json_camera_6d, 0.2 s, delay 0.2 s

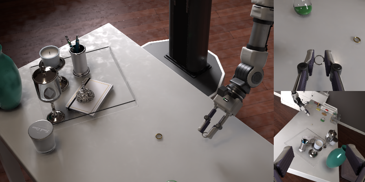R -452 -522 1534, 66 69 -31, -60 24 -76, 96. L 215 123 1406, -60 80 1, -67 -51 54, 20. Camera 1148, -5 -71 -71
{"right": {"position": [-0.452, -0.522, 1.534], "rotation": [0.447, -0.686, -0.574, -0.605, 0.240, -0.759], "gripper": 0.096}, "left": {"position": [0.215, 0.123, 1.406], "rotation": [-0.438, -0.322, -0.839, -0.670, -0.505, 0.544], "gripper": 0.020}}

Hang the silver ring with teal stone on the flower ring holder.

{"right": {"position": [-0.452, -0.522, 1.534], "rotation": [0.448, -0.687, -0.573, -0.605, 0.239, -0.760], "gripper": 0.096}, "left": {"position": [0.201, 0.108, 1.401], "rotation": [-0.450, -0.330, -0.830, -0.644, -0.523, 0.558], "gripper": 0.001}}
